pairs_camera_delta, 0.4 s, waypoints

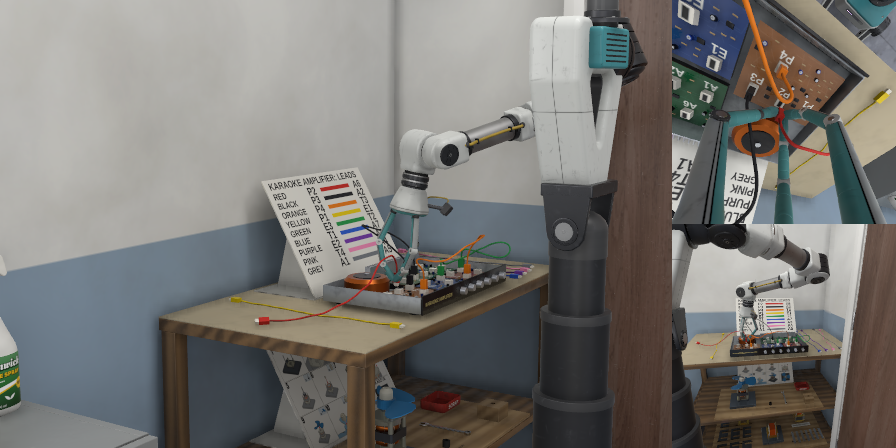R 132 117 2205, -19 97 12, -54 0 -84, 3, tips 0 -16 198, 3 1 198, -4 1 198. Base. Camera 1345, 0 -99 -15

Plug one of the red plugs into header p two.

position x=+0 y=+0 z=+0 grip=+27 thumb thumb_x=+0 thumb_y=+22 thumb_z=-8 index index_x=-29 index_y=-16 index_z=-16 middle middle_x=+29 middle_y=-16 middle_z=-16
